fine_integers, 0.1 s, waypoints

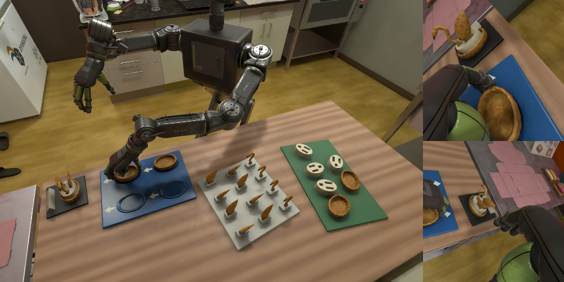R 548 -184 251, 0 0 -100, 100 0 0, 96, tips 15 -12 123, 21 106 124, 4 106 125, -13 107 122, -28 104 102. L 646 -50 34, 3 0 -100, -76 65 -2, 84, tips 15 2 125, 23 -98 126, 7 -96 125, -10 -43 56, -22 -42 51. Base. Camera 930 448 728, -61 -31 -73, -47 88 2
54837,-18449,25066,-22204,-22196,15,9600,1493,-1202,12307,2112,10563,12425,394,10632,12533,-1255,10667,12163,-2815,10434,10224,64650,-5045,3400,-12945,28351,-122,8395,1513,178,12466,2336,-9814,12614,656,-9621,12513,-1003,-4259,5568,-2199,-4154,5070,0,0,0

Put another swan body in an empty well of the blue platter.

54856,-18468,25056,-22213,-22206,14,9600,1492,-1200,12307,2112,10562,12425,393,10631,12533,-1256,10666,12164,-2816,10434,10224,64586,-5062,3357,-12934,28351,-121,6967,1513,-122,12466,2341,-9816,12612,656,-9221,12513,-955,-4134,5666,-2165,-4153,5060,4,41,-4
